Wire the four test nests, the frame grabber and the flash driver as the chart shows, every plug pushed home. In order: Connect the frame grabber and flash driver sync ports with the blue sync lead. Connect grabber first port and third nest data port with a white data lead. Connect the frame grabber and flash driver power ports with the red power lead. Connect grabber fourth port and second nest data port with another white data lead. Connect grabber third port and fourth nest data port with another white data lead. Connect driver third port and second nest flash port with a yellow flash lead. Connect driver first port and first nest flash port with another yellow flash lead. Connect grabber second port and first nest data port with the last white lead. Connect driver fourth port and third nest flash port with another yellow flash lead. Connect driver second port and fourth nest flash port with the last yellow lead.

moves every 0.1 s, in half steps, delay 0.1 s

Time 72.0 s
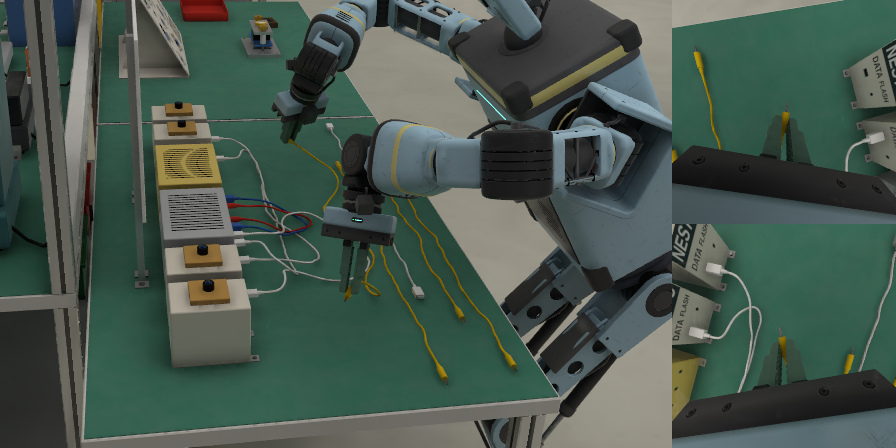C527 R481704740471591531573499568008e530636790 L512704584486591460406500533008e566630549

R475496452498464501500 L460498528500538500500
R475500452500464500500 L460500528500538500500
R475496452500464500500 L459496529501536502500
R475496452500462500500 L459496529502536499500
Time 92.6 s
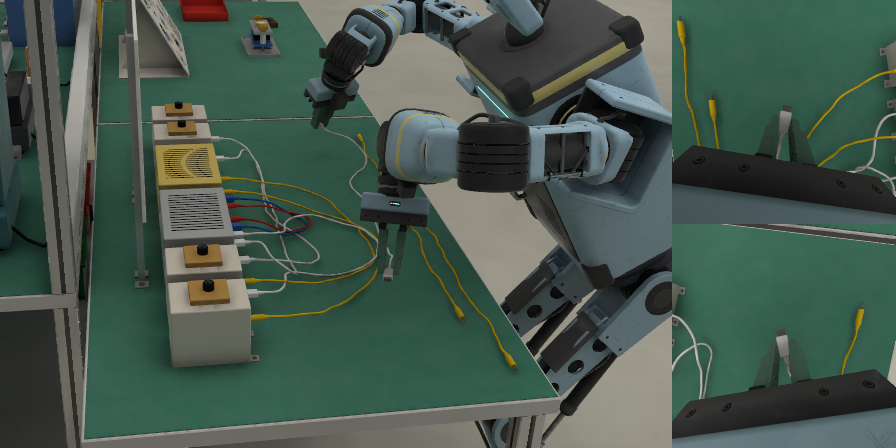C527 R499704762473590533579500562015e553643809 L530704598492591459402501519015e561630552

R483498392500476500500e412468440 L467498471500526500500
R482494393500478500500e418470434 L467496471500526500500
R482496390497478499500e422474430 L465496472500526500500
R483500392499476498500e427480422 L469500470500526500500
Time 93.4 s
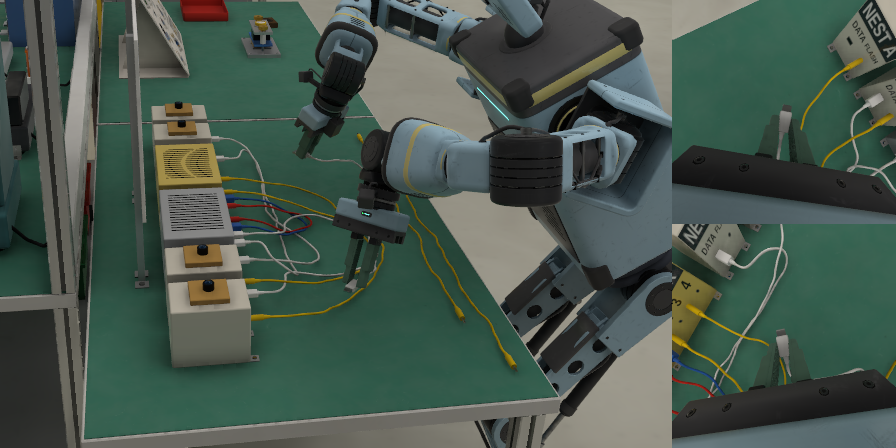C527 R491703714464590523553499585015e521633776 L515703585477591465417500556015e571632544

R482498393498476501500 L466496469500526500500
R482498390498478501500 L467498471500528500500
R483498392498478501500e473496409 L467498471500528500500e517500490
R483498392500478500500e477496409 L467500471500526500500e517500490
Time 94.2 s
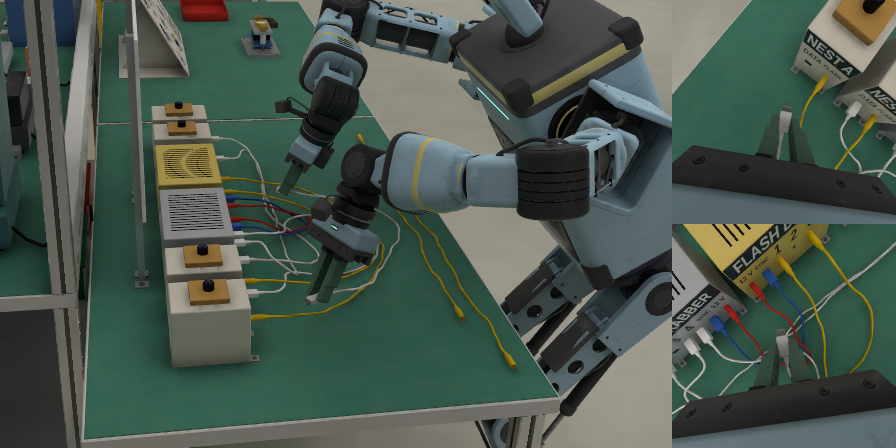C527 R484702666459591510522500598015e510634736 L500702572465591477446500584015e579633539

R483498392498478501500 L468500472500526500500
R484498389498478501500 L466502473500526500500
R482500390498476501500 L465510476500526500500
R480504394498476501500 L464520482501526502500
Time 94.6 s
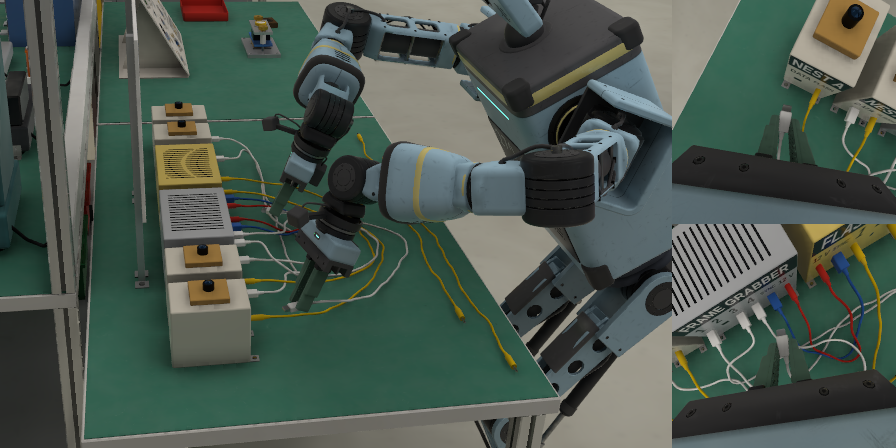C527 R481702642458591502505500600015e512637717 L492703567461591484463500593015e580635538

R475516413500476500500 L465530488500524500500
R466532441500474500500 L470534492500520500500
R463542468498474501500 L476532498500514500500
R467542487498480501500 L481524499500510500500
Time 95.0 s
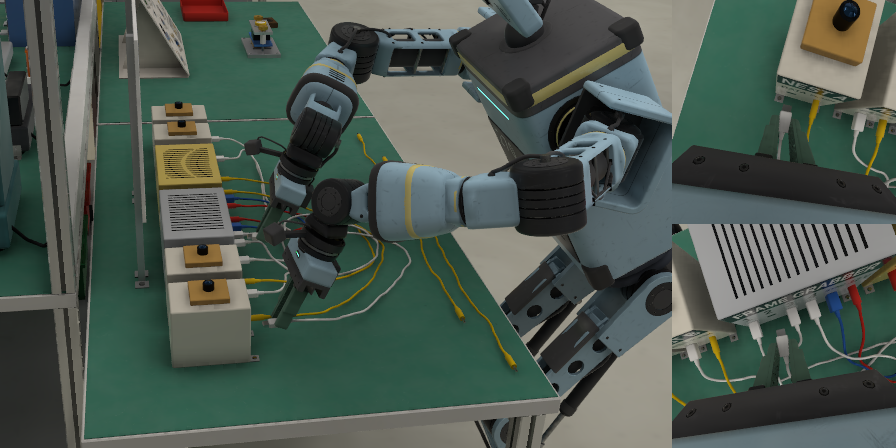C527 R475708628459591494486500599015e515644705 L486710565459591490477500597015e577639539

R476528495499488503500 L488514500500506500500
R488512500
R498502501500498500500
hold
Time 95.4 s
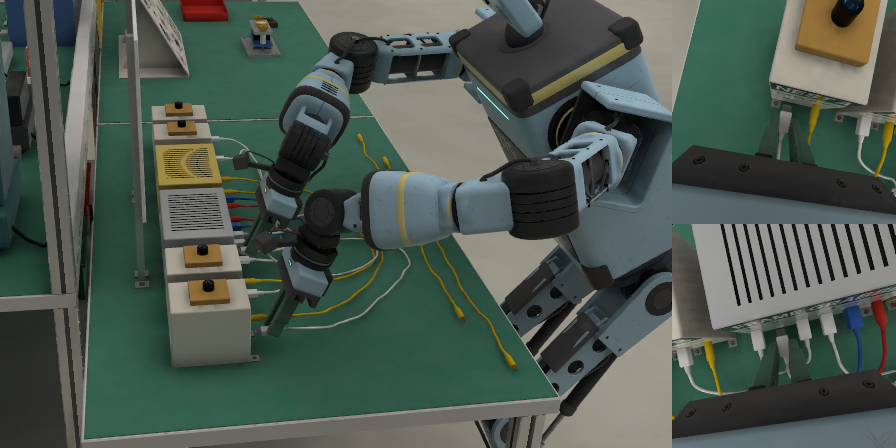C527 R472711627458590492481500598015e515647705 L484712565459591492480500598015e576640540

hold
R495500499 L494500497500502500500
R490500494 L485500495
R488502495 L484500496e487496505
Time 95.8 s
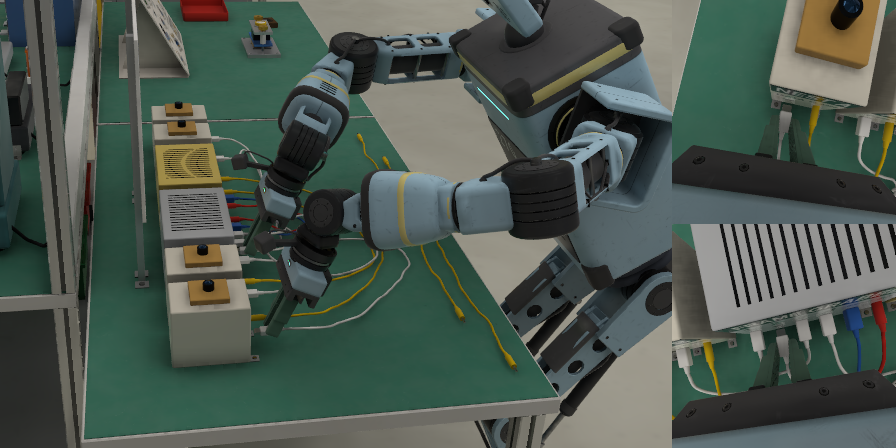C527 R471711627458591492481500598015e515647704 L483712564459591492481500598015e575640540

R489502497 L486500496e490496506
R490500499 L489500497e491498505
R490500499 L489500497
R490500499 L489500497
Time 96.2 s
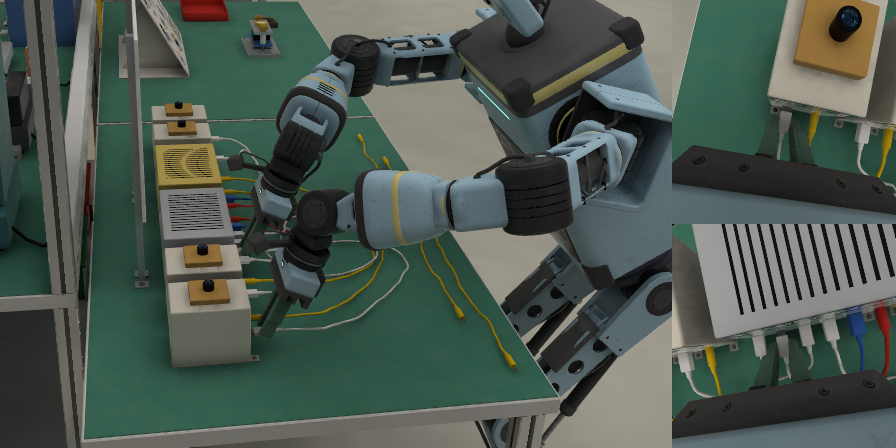C527 R469711626459591492480500598015e515648703 L481712564459591492481500598015e573639542

hold
hold
R483500498499500503500 L484500496499500505500
R475500496498500504500 L475500493
R469500495499500505500 L470500492499500505500
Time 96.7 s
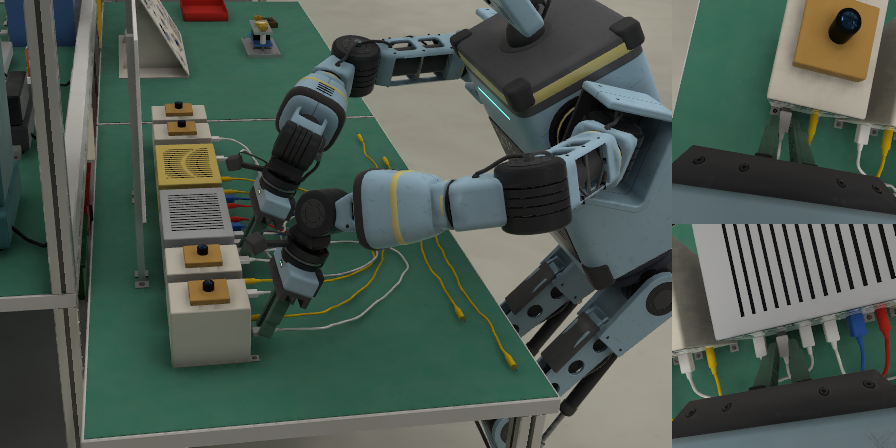C527 R469711626459591492480500598015e516648702 L481712564459591492481500598015e572640542

R465500495 L465500492
R472500495 L471500494
R472500495
hold
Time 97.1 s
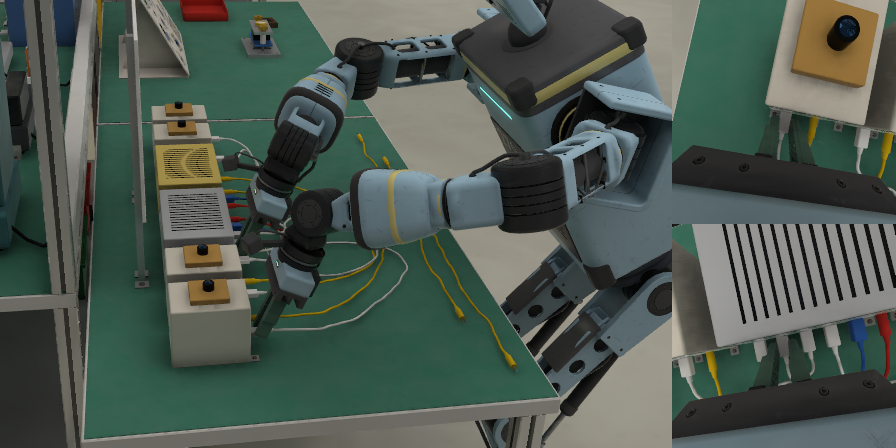C527 R468711626459591493480499598015e516649701 L480712563460591492481500598015e571640543

hold
R487500498498500504500 L486500496500500504500
R497500499498500501510 L500500500500500500510
R500500500500500500509 L501500502500500500508
R504500500 L500500500
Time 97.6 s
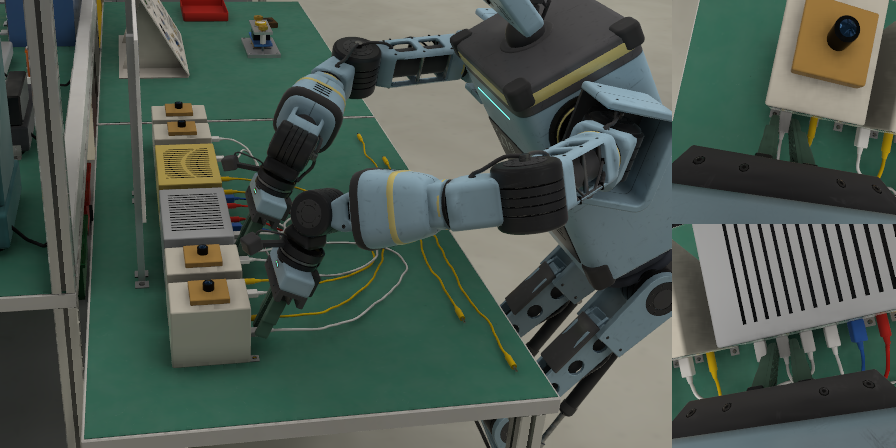C527 R467712626460591492480500598024e516648702 L480712563461592492481500598023e571639542

hold
hold
hold
R501498502 L501496502
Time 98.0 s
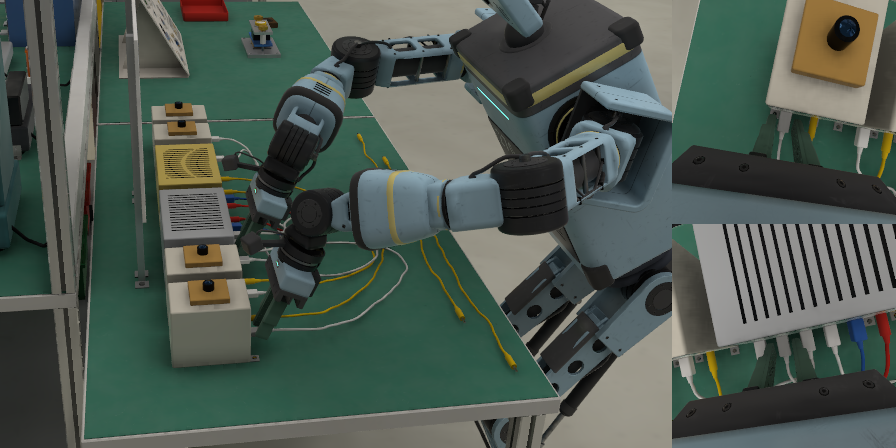C527 R468711626459591492480499598024e516648702 L480712563460591492481500598023e572640542

R507480505500502500500 L509478499500498500500
R517460513500506500500 L521460497500494500500
R528452537500518500500 L544454484500482500500
R538458561500528500500 L562458471500472500500
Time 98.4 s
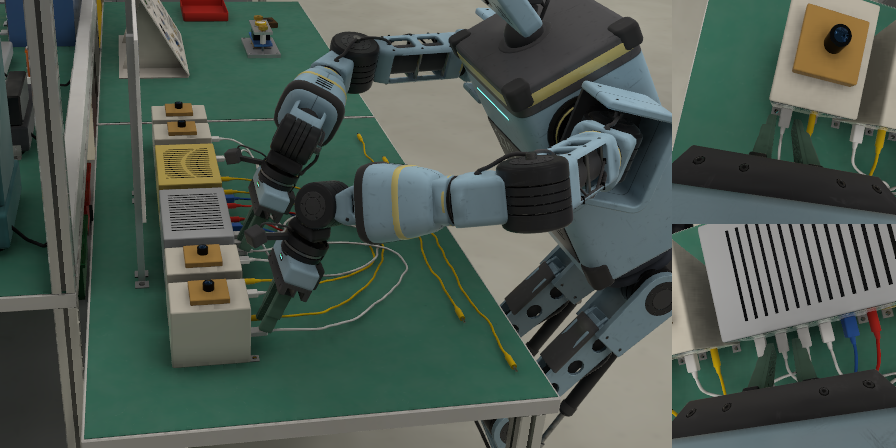C527 R470706628459591494484499599024e514643707 L483706563460591491478500597023e577637540

R542470573500534500500 L570470466500466500500e559482475
R542484577500538500500e489466553 L570482466500464500500
R543496579502538499500 L566494466500462500500
R543500579502538499500 L562502467500462500500
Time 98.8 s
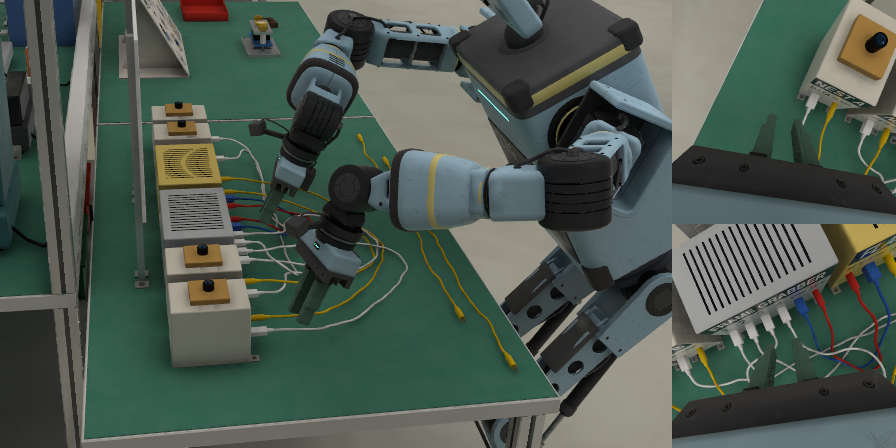C527 R479700644458591504509500600024e512635719 L498700555463591481454500589023e589634535

R545508578502538499500 L564508467499464498500
R545506578500538500500 L564504470500464500500
R547506577500538500500 L564504470500462500500
R547506577502538499500 L564504470500464500500
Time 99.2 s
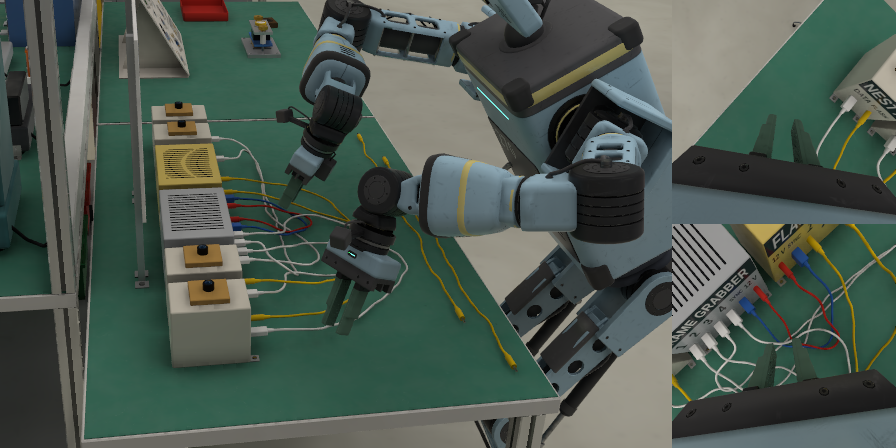C527 R489701660460591515536500593024e510634729 L512701548470591472431500572023e599637531

R545506578502538499500 L564506470500464500500
R544504576502538499500 L564506470500464500500
R546504575502538499500 L564504470499464498500
R546504575500536500500 L564504470499462498500
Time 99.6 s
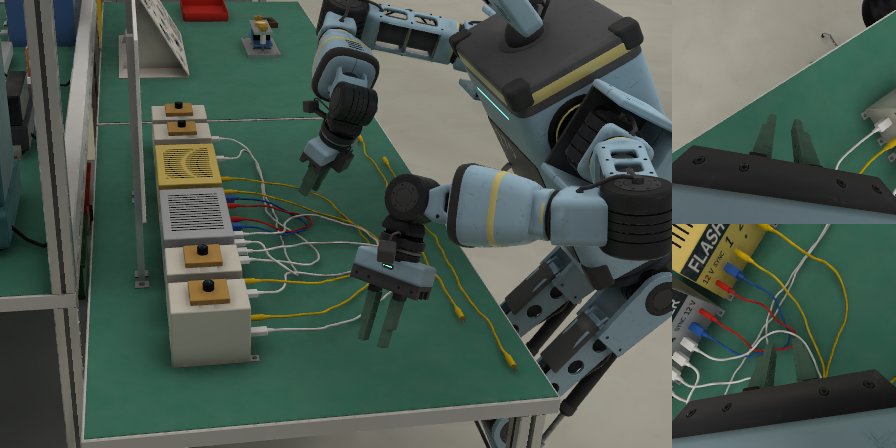C527 R499702677466591526560500580024e510634739 L526702542479591464414500551023e609641529

R547506577500536500500 L564504470500462500500
R547506577502538499500e507498547 L565504469500464500500
R548506574502538499500 L565506469498464501500
R548506574500538500500 L565508472497462499500
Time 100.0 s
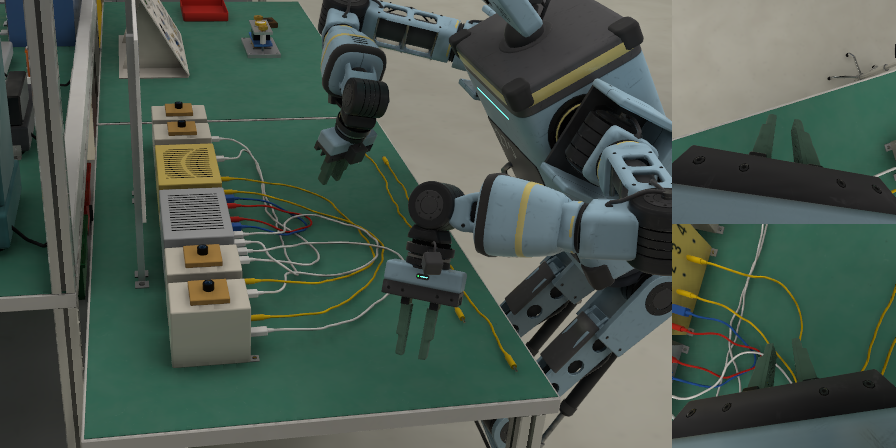C527 R509703693474591534580500560024e511633751 L540703535489591460403500525023e619646529

R548512574500536500500 L566514474499464498500
R548516574502536499500 L565518472500464500500
R546518571502536499500 L565522472500464500500
R542520564502534499500 L559522475500466500500
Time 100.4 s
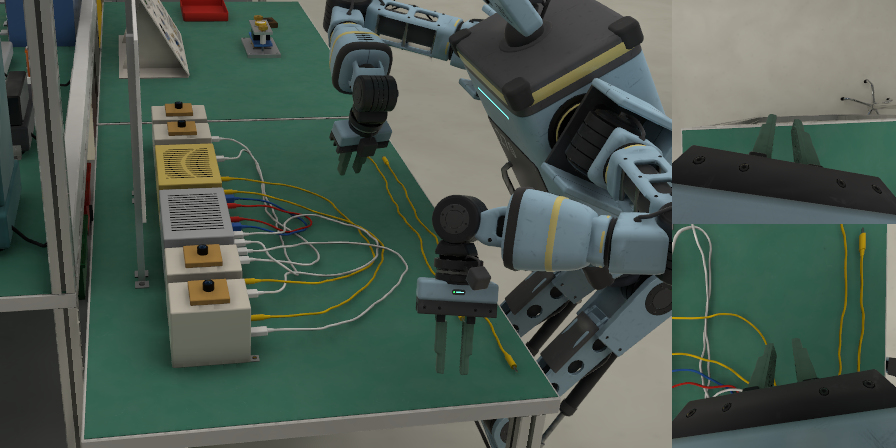C527 R519706709484591539593501536024e514636763 L554706529501591458400500498023e629651529

R531516549502526499500 L545518481500476500500
R522512534500516500500e511502531 L530512487499484498500
R512506516500508500500 L517508493499490498500
hold
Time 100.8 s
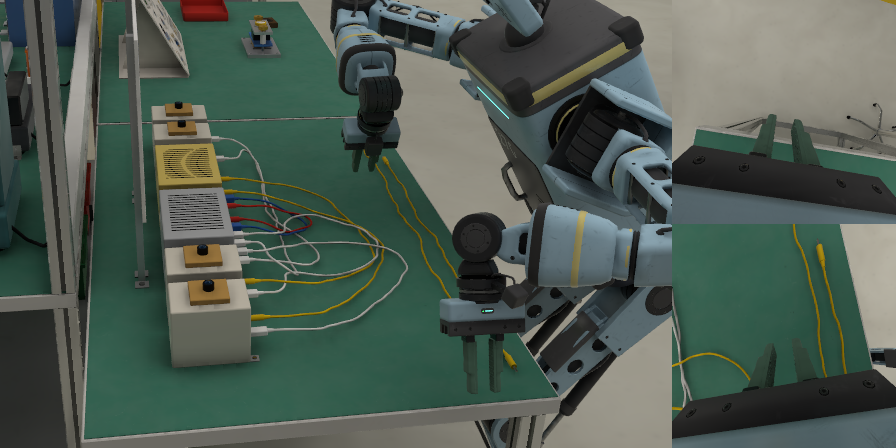C527 R525709719491591541598501520024e517638770 L563710525508590458402500480023e634653530

hold
hold
hold
B499497500
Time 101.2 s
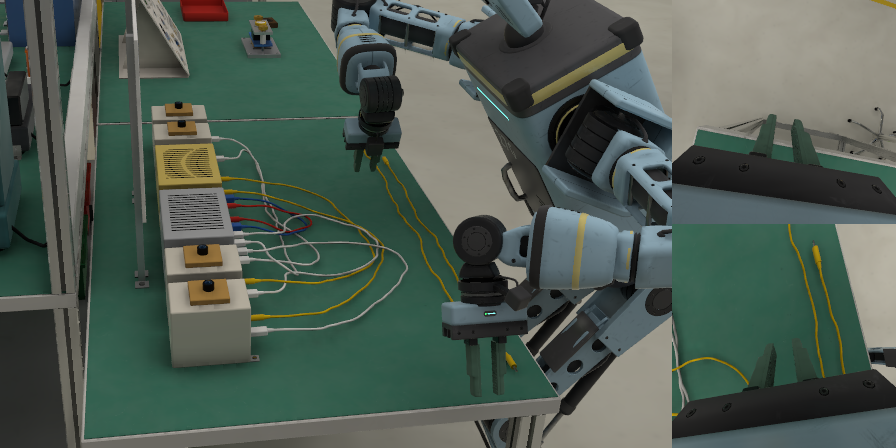C527 R525709719491590542598500520024e517638770 L563710525509590458402500480023e634653530

R500500500 B498494500
B498489500
B497485500
B496481500
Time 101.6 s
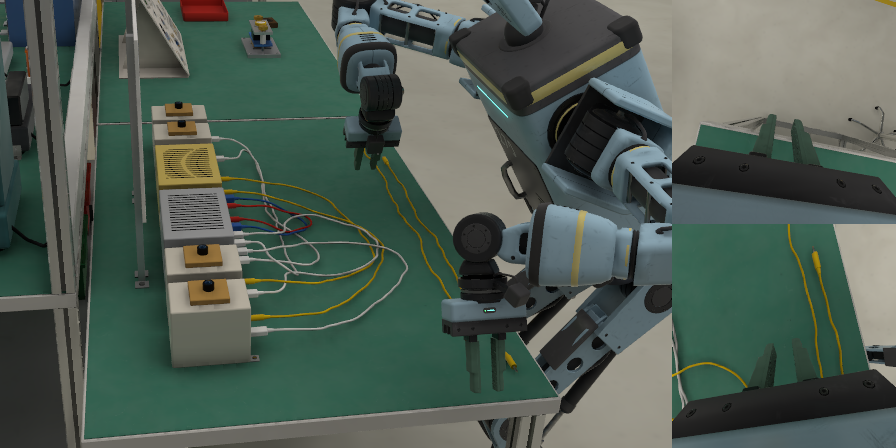C527 R525709723491590542598500520024e517638774 L563710529509590458402500480023e634653535

B496478500
B495474500
B494470500
B493468500
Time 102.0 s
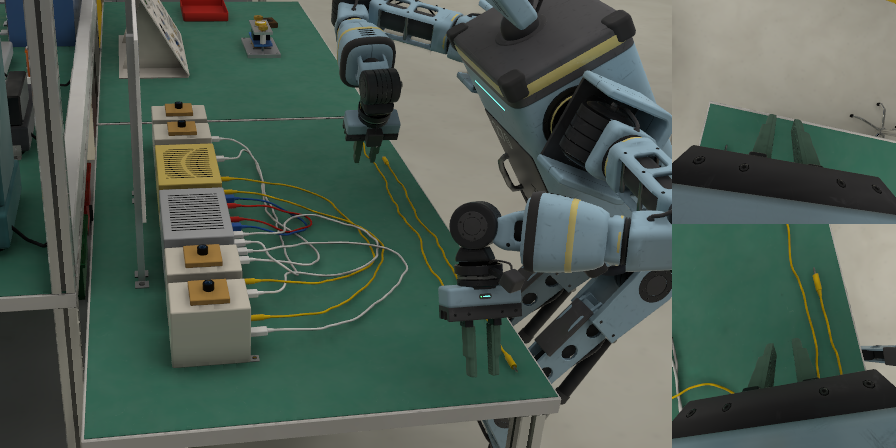C527 R525709735491590542598500520024e517638785 L563710540509590458402500480023e634653546

B493466500
B493464500
B493464500
B493463500
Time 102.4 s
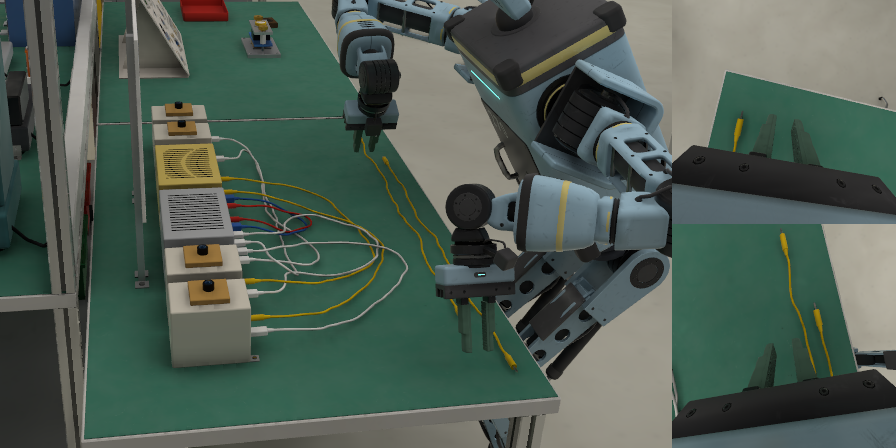C527 R525709750491590542598500520024e517638801 L563710556509590458402500480023e634653562

B492462500
B492462500
B493463500
B493464500
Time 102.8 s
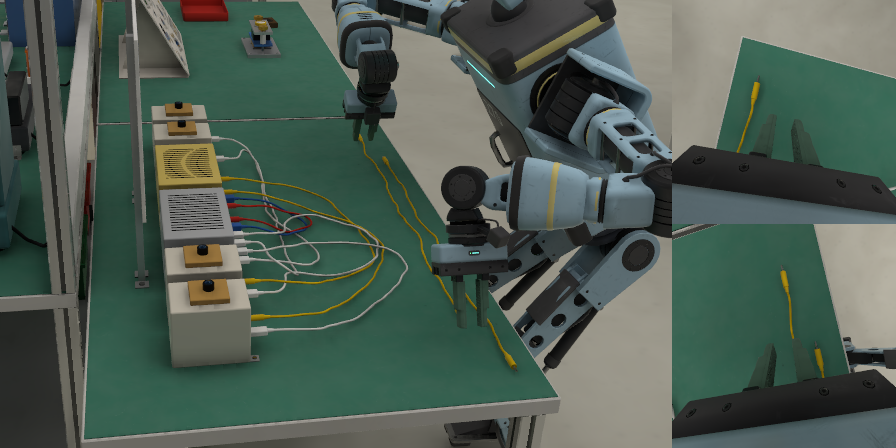C527 R525709767491590542598500520024e517638818 L563710573509590458402500480023e634653578

B493467500
B494469500
B494472500
B495474500
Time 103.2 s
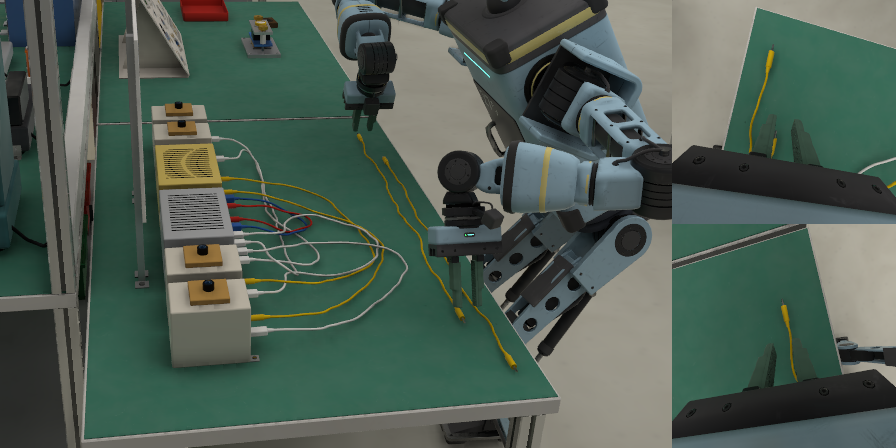C527 R525709781491591542598500520024e517638832 L563710587509590458402500480023e634653592

R500500500 B496478500
B496482500
B497486500
B498490500
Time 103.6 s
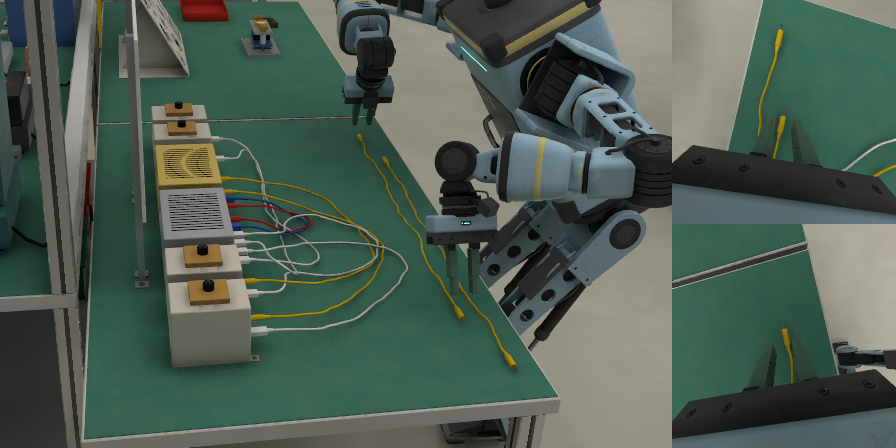C527 R525709790491591542598500520024e517638840 L563710595509590458402500480023e634653601

B499494500
hold
hold
hold
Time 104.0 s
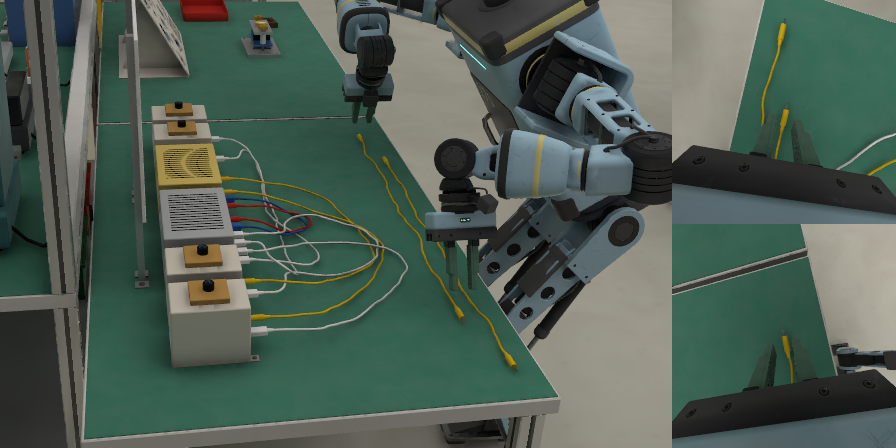C527 R525709791491590542598500520024e517638842 L563710597509590458402500480023e634653602

hold
hold
R499522503500500500495 L498520497500502500496
R500542504500500500493 L497540490500502500494
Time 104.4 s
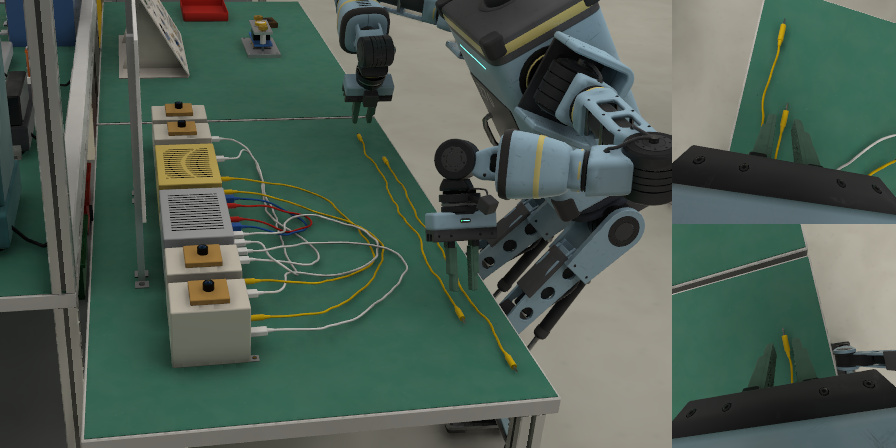C527 R525711791491591542598500520020e517639842 L563711596508590458402500481019e634653602

R499546503 L498544492500502500500
R499540503 L497538495
R499530503 L499530498
R500522500 L500520500
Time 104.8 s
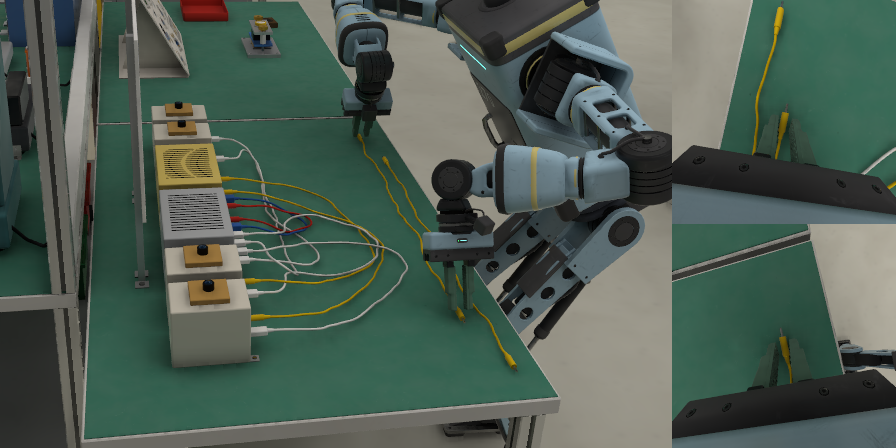C527 R525719792491590542598500520017e516644841 L563720595508590458402500482017e632653602

R499512498 L500512500
R500504500
hold
hold
R500502500499500498483 L500504500502500499483
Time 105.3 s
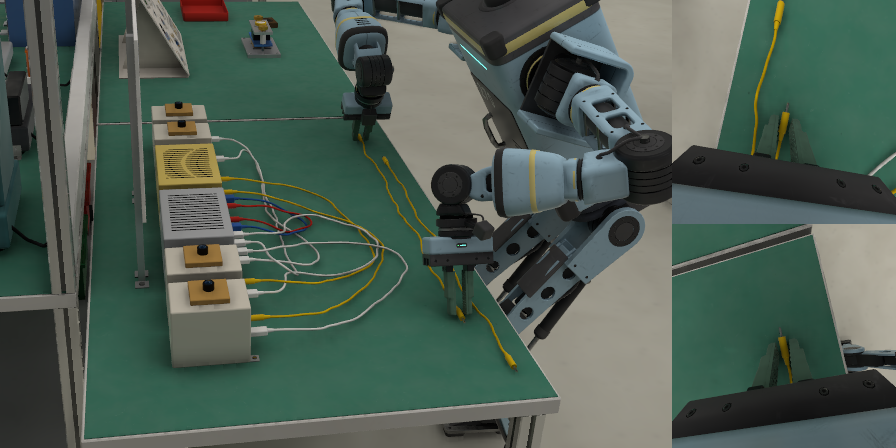C527 R525720792491590542598500520017e516645841 L563721595508590458402500482017e632652602

hold
hold
L504504500500500500500
R499494498 L501492502500502500500
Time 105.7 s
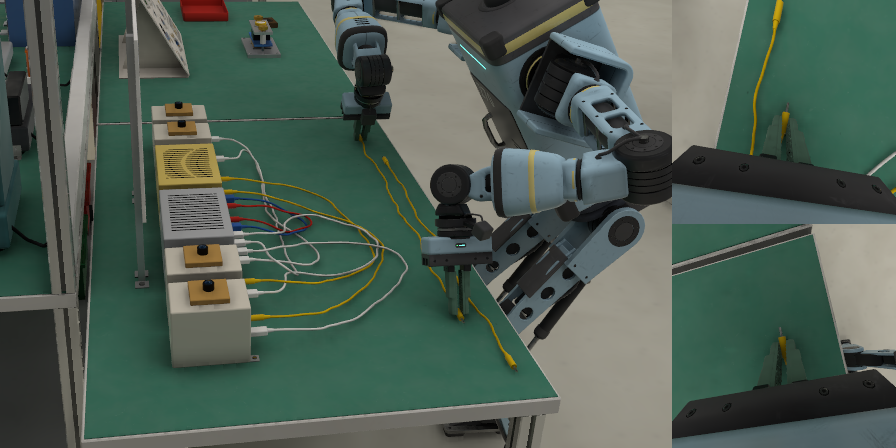C527 R525720792492591541598500520008e516645841 L562721595508591458402500482008e632652602

R496476498500498500500 L497472506500504500500
R482458489500492500500 L480452521500512500500
R464448477500482500500e498462485 L461442541500524500500
R449450465500474500500e493458476 L445444557500532500500
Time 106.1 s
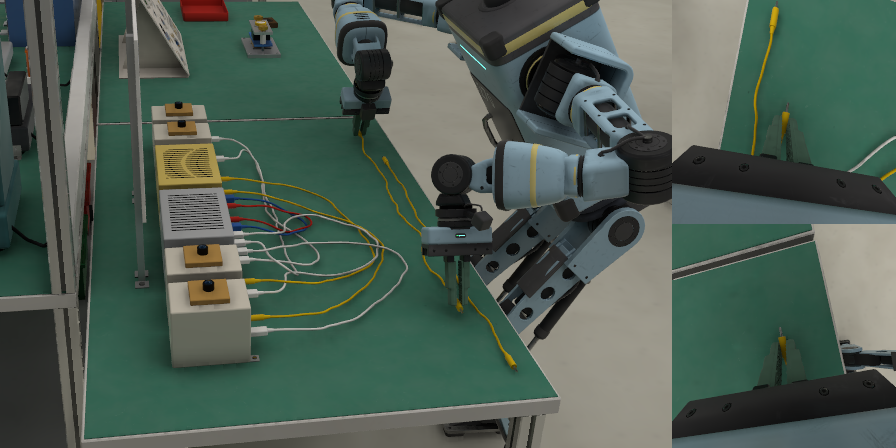C527 R523714790490591541597500524008e516640840 L560714599505591458401500489008e630651602

R443454461500468500500 L436454565500534500500
R443464461500468500500 L433470571500534500500
R443474461498468501500 L429482576500532500500
R446486462500468500500 L430492578500530500500
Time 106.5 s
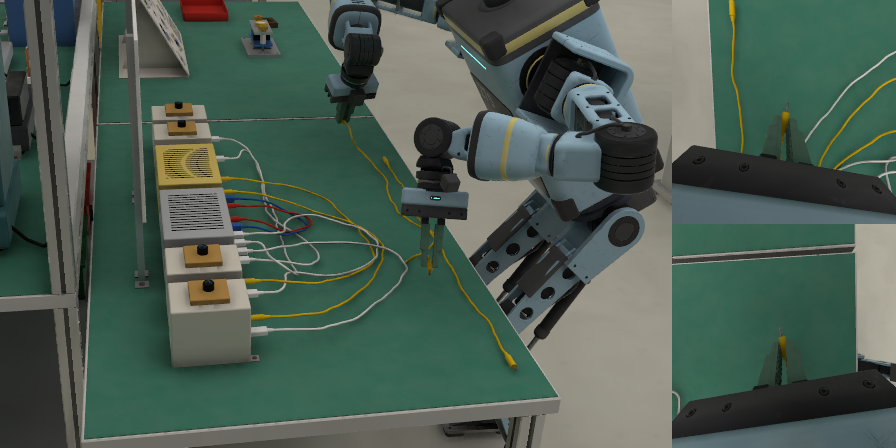C527 R511705782481591538589499545008e515635835 L546705613494590458401500514008e615646601

R448494463500468500500 L428496579502530499500e408468512
R448496463498468501500 L428496579502530499500e406468518
R449498465498468501500 L427496577500528500500e407470524
R448496463498468501500e496492481 L430498578500528500500
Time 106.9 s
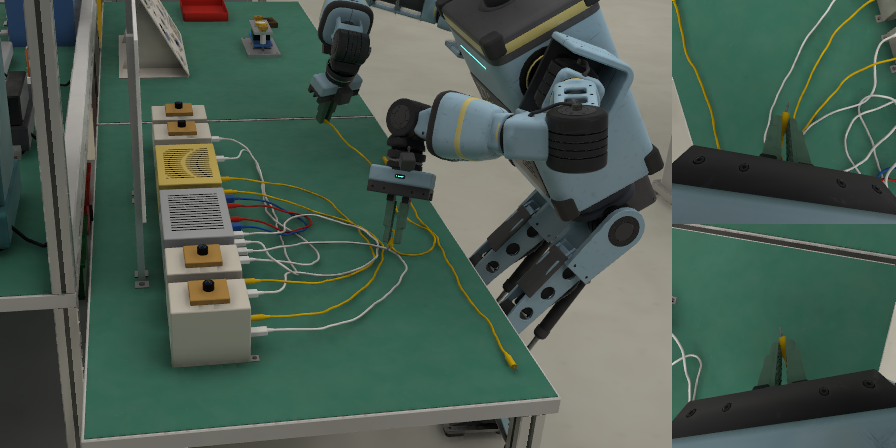C527 R499704774473591532576500565008e514634831 L530704631485591460407500535008e594639604

R448496463500468500500 L430496578501530502500
R447494461501468502500 L428494579501530502500
R450500462498468501500 L430498578500528500500
R448498463498466501500 L428498579500528500500
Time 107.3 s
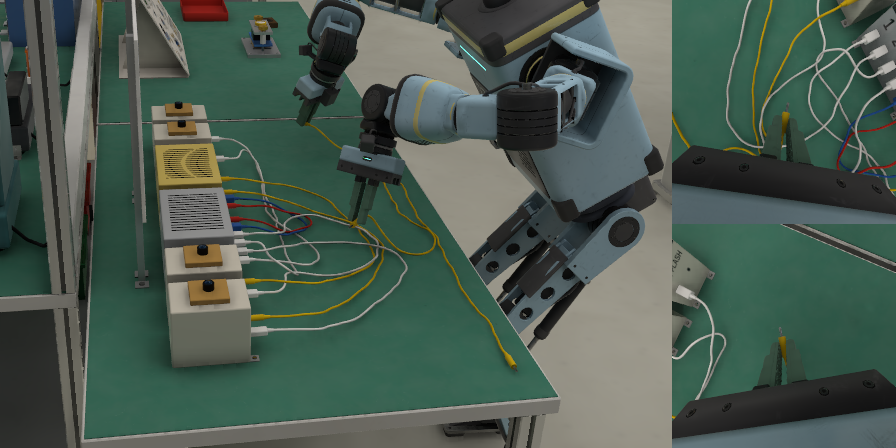C527 R488703766466590525558499581008e513633826 L515703648477591464416500555008e576636612

R448498463500468500500 L428498579500530500500
R448496463500468500500 L429496581501530502500
R450498462498468501500 L430498578501528502500e437492555
R449498460498468501500 L429498581500528500500
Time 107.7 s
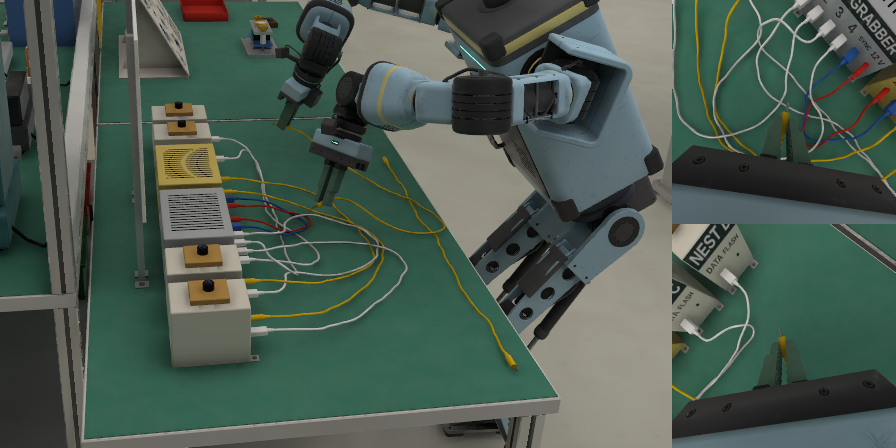C527 R477702757461591516537499593008e512634823 L499703665470591470430500571008e561635624

R448498463498468501500 L430496578500528500500
R448498463500468500500 L431498580500530500500
R449498460500468500500 L429498581501530502500
R450504462498468501500 L431498580501528502500
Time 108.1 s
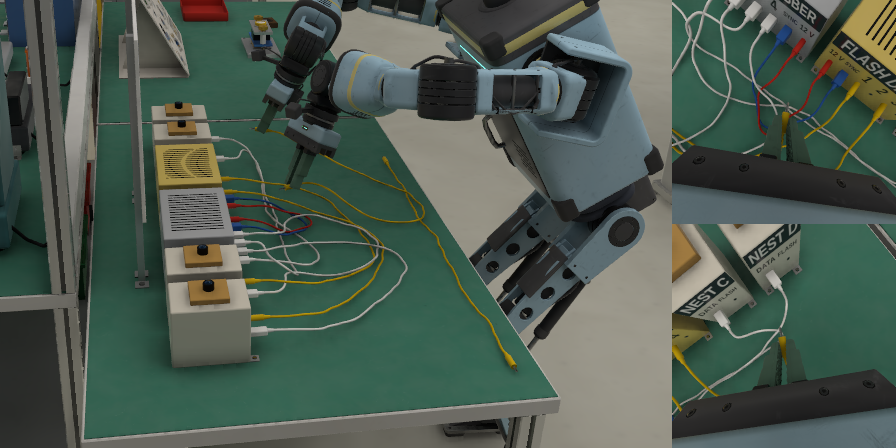C527 R466702749459591506514499599008e511636818 L484702683465591477447501585008e549635637

R450512466498468501500 L430498578500530500500
R453524474499470503500 L436500565500530500500
R459536482501474502500 L448502542501532502500
R468538489500480500500 L463506519501528502500
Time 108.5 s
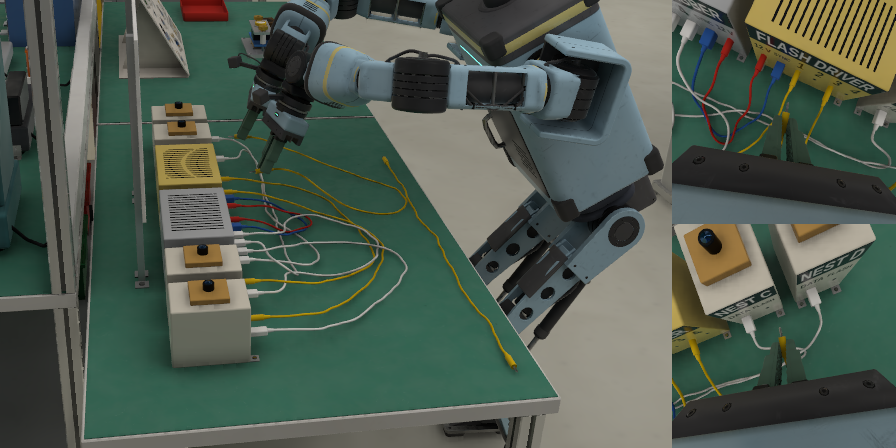C527 R455706742458591496491500600008e509641813 L470702698461591486467500594008e542638649

R477532492500484500500 L478504506500522500500
R485520495498490501500 L489502502500514500500
R493508500498496501500
hold
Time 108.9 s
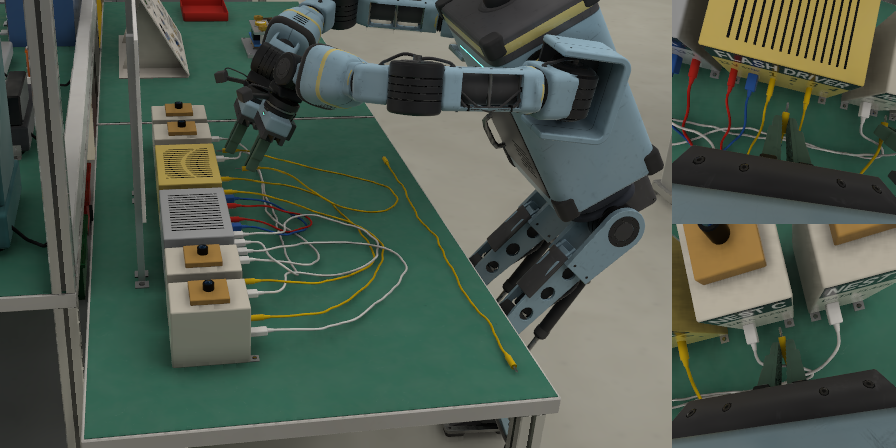C527 R451712741458591492481500598008e509645813 L466703700459591492481500598008e542639649

hold
hold
R489500497
R480500493
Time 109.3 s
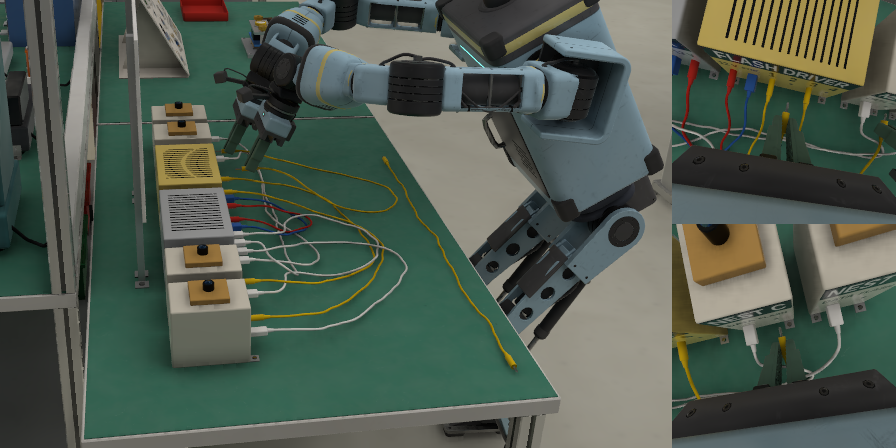C527 R450712741458591492481500598008e509645812 L466703700459591492481500598008e542639649

R480500493
R484500496
R490500499500498500500
hold
